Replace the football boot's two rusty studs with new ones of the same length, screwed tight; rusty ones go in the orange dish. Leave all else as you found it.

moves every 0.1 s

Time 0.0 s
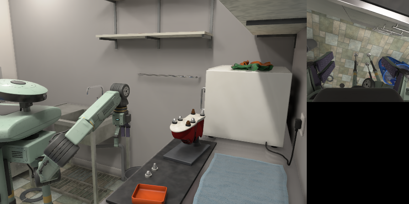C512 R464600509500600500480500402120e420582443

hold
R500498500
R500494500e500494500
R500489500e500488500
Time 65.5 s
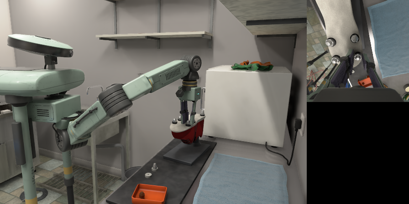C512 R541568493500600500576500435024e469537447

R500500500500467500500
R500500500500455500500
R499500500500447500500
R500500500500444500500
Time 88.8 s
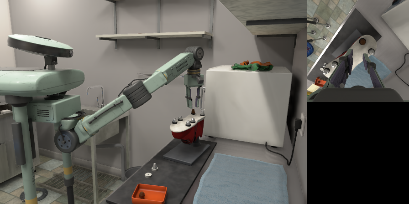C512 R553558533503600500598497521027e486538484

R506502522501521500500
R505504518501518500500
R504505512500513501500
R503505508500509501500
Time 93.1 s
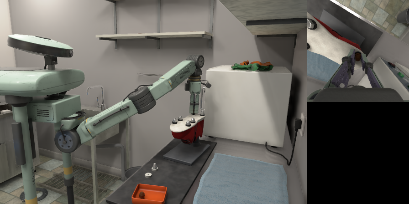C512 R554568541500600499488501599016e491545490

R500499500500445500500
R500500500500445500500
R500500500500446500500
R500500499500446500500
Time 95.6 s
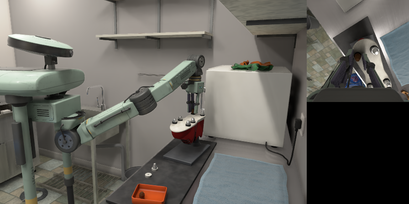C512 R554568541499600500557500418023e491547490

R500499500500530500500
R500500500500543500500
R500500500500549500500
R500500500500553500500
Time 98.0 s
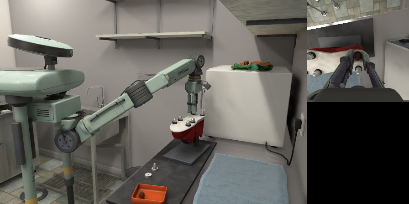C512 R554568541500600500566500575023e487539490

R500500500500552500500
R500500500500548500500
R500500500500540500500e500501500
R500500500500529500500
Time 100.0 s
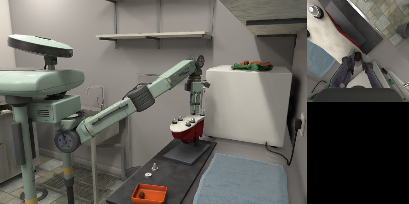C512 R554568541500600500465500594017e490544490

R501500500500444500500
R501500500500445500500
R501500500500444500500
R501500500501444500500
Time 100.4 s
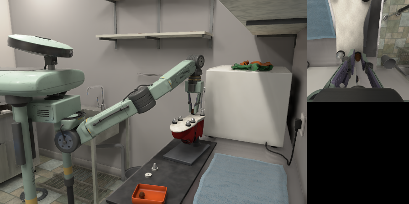C512 R554567541500600500407500538017e490545490

R500500500501445500500
R500500500500443500500
R500500500500444500500
R500500500500444500500
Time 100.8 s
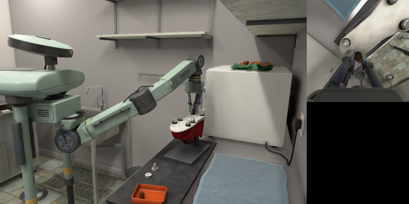C512 R554567541500600500409500459017e491546490

R500500500500444500500
R500500500500444500500e500499500
R500500500500444500500
R500500500500445500500
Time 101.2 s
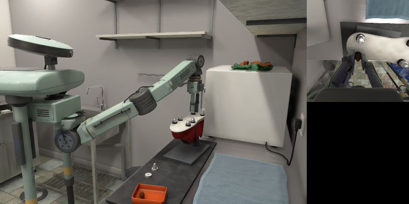C512 R554567541500600500467500406017e491547490

R500500500500445500500e500499501
R500500500500449500500
R500500500500457500500
R500500500500467500500
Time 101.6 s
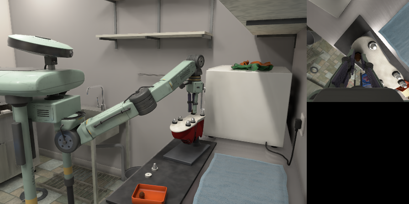C512 R554567541500600500538500408017e491547490

R500500500500478500510e499496500
R500500500500488500507
hold
hold
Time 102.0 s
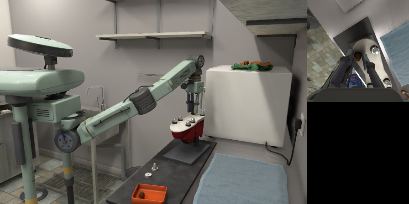C512 R554567541500600500557500418024e491546490

hold
hold
R500500500500514500500
R500500500500530500500
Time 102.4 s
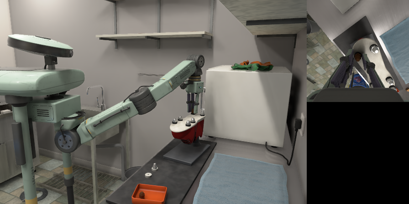C512 R554567541500600500545500411024e491546490

R500500500500542500500
R500499500500549500500
R500500500500553500500
R500500500500553500500
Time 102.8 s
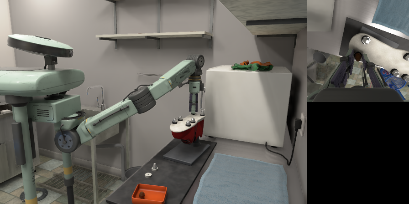C512 R554567541500600500475500403024e490545490

R500500500500553500500
R500500500500552500500
R500500500500552500500
R500500500500553500500
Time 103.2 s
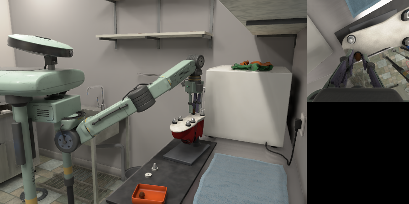C512 R554567541500600500415500447024e490544490

R500500500500554500500
R500500500500553500500
R500500500500553500500
R500500500500553499500
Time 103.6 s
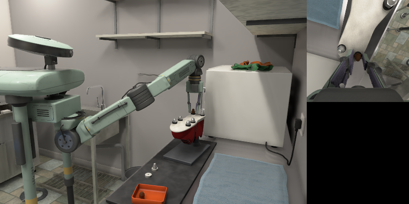C512 R554567541500600500401500512024e489542490

R500500500500553499500
R500500499500553500500
R501500500500553500500
R500500500500553500500
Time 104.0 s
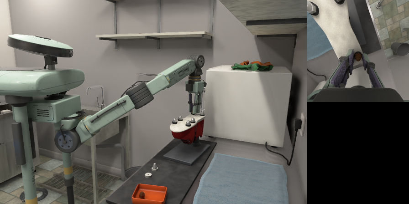C512 R554568541500600499446501584024e488540490

R500500500500553500500
R500500500500552500500
R500500500500554500500
R500500500500554500500e500500499
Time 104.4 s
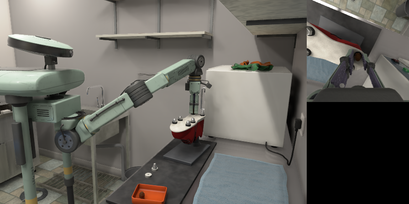C512 R554567541500600500511500599024e487539491

R500500500500552500500
R500501500500553500500e501501499
R500500500500553500500
R500500500500553500500e500501500
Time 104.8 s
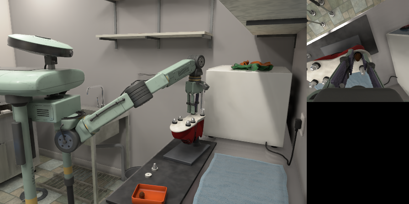C512 R554568541499600500583500556024e487539490

R500499500500546500500
R500500500500539500500
R500500500500528500500e501501499
R500500500500518500488
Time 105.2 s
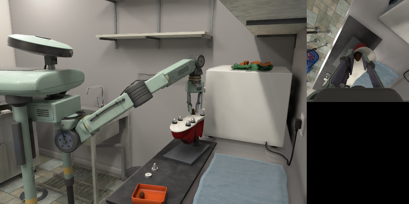C512 R554567541500600500600500509024e487539490

hold
R500500500500500500500
R500500500500493500500
R501500500500487500500
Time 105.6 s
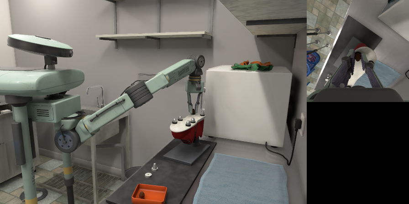C512 R554568541499600500600501508017e487539490

R501500500500477500500
R501500500500467499494
R501500500500455499500
R501500500500448500500
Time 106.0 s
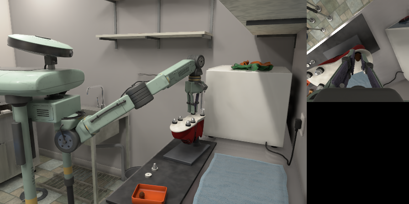C512 R554568541500600500586500551017e488540490

R501500500500445500500
R500500500500445500500
R500500500500444500500
R500500500500444500500
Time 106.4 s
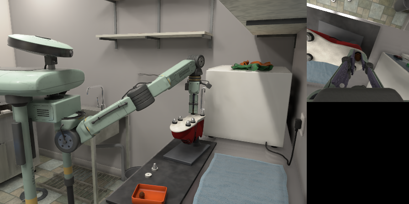C512 R554567541500600499522501598017e489542490

R500500500500445500500
R500500500500445500500
R500500500500444500500
R500500500501443500500
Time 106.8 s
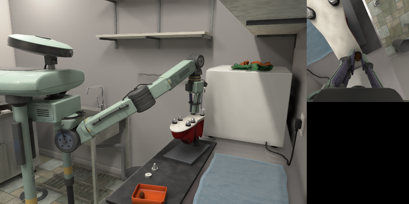C512 R554567541500600499437501578017e490544490

R500500499500445500500
R501500499500444500500
R501500499500445500500
R501500500500445500500
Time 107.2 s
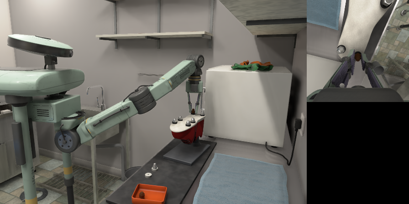C512 R554567541500600500400500507017e491545490

R501500500500445500500
R501500499500445500500
R501500499500443500500
R501500499500444500500
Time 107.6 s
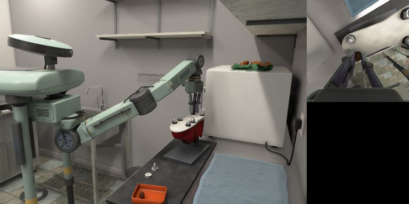C512 R554567541500600500419500441017e491547490

R501500499500444500500
R501500500500444500500e498499500
R501500500500445500500
R501500500500446500500
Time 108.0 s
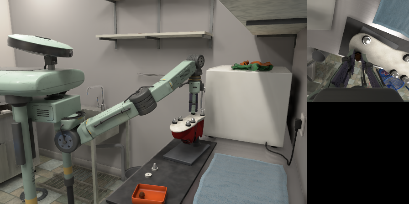C512 R554567541500600500488500401017e492547490

R501500500500451500500e499498500
R501500500500457500500
R501500500500467500500
R501500500500478500510
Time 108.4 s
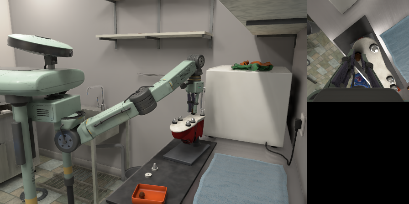C512 R554567541499600500552500415017e492547490

R501500500500488500507
hold
hold
hold
hold
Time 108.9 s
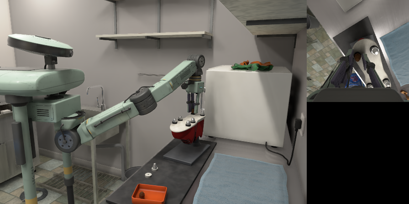C512 R554567541499600500557500418024e492547490

R500500500500514500500
R500500500500530500500
R500500500500542499500
R500500500500550500500
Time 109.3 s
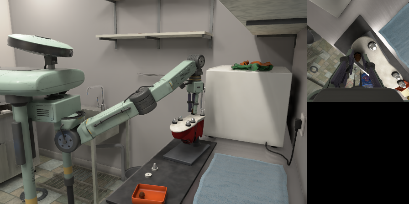C512 R554567541500600500524500403024e491546490

R500500500500553500500
R500500500500554500500
R500500500500553500500
R500500499500553500500
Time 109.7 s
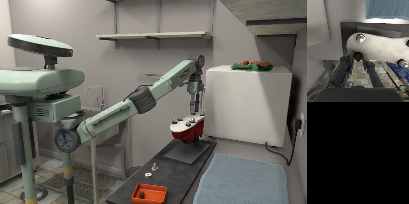C512 R554567541500600500449500414024e491545490

R500500500500553500500e495494499
R500500500500554500500
R500499500500554500500
R500499500500552500500
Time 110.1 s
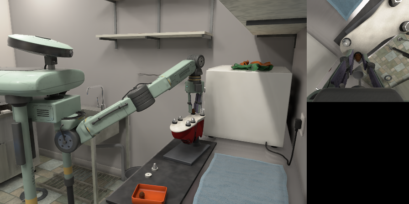C512 R554567541500600500403500474024e489543490

R500500500500553500500
R500500500500554499500
R500500500500553500500
R500500500500554500500
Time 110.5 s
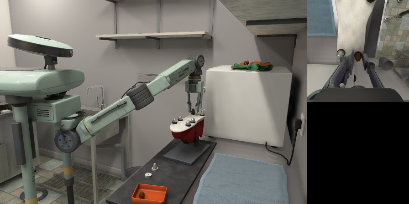C512 R554567541500600500409500541024e488541490

R500500500500553500500
R500500500500554500500
R500500500500553500500
R500500500500552500500
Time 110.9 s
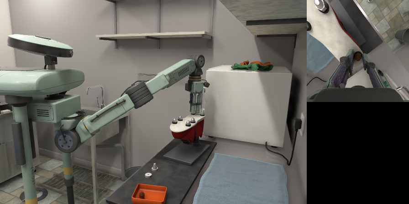C512 R554567541500600500463500593024e487540491

R500500500500554500500
R500500500500554500500e500500500
R500500500500554500500
R500501500500553500500e501501500
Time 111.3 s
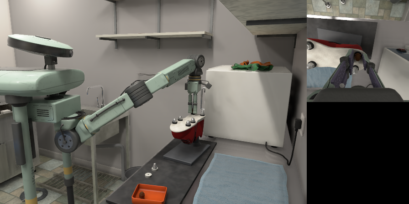C512 R554567541500600500548500588024e487539491

R500500500500553500500
R500500500500552500500e501501500
R500500500500547500500
R500500500500540500500
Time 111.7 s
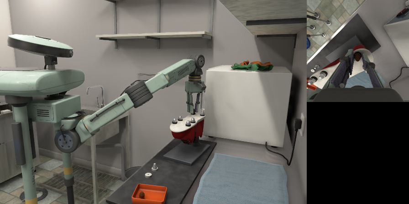C512 R554567541500600500595500532024e487539490

R500500500500528500500e501501500
R500500500500518500488
R500501499500508500500
R500500500500501500500
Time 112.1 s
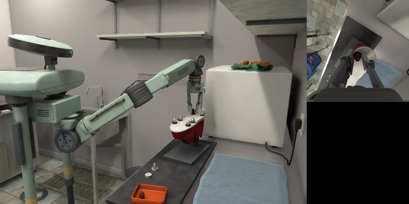C512 R554568541500600500600500504020e487539490

R500499500500493500500
R501499500500486500500
R501499500500477500500
R501499500500467500494
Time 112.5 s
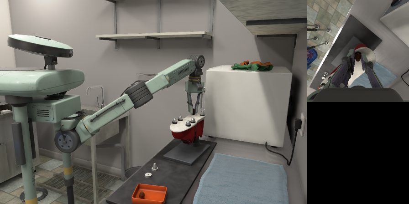C512 R554568541499600500598500522017e487540490

R500499500500455500500
R500499500500448500500
R500499500500444500500
R500499500500444500500
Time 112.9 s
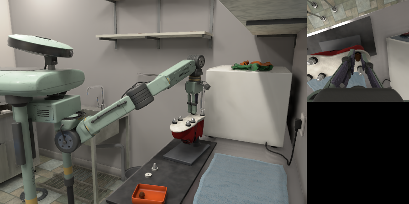C512 R554568541499600500568501574017e488542490

R500499500500444500500
R500499500500443500500
R500499500500444500500
R500499500500445500500
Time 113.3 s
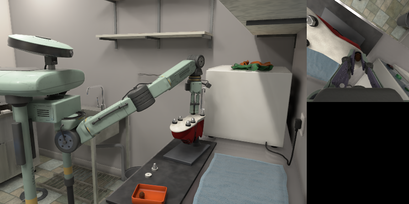C512 R554568541500600499482500598017e489543490

R500499500500445500500
R500499500500444500500
R500499499501444500500
R500499499501445500500
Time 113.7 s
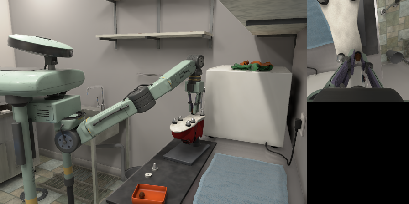C512 R554568541500600499422500563017e490545490

R500499499500444500500
R500499500500445500500
R501499499500445500500
R501499499500444500500
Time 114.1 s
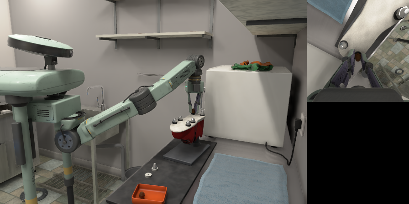C512 R554568541500600500403500477017e491546490

R501499499500445500500
R501499499500445500500
R501499499500445500500e499498500
R501499500500444500500
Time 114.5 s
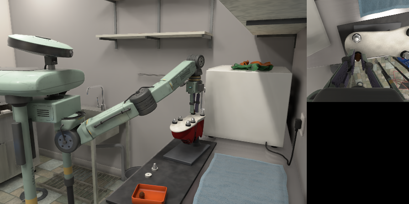C512 R554567541500600500449500414017e492547490

R501499500500445499500
R501499500500444500500e498500501
R501499500500449500500
R501499500500457500500
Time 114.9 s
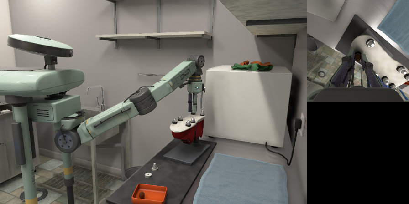C512 R554567541499600500524500403017e491547490

R501499500500467499500
R501499500500477499510e499497500
R501499500500488500507
hold
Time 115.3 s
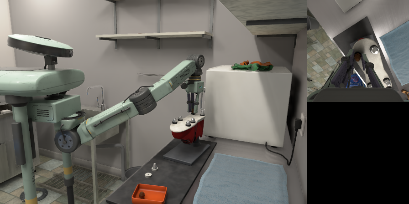C512 R554567541500600500556500417019e491546490

hold
hold
hold
R500500500500515500500
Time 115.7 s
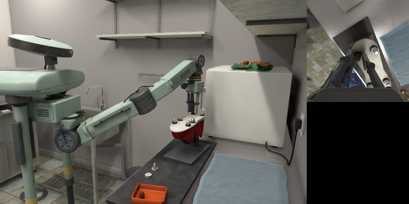C512 R554567541500600500557500418024e491546490

R500500500500531500500
R500500500500543500500
R500500500500549500500
R500500500500554500500
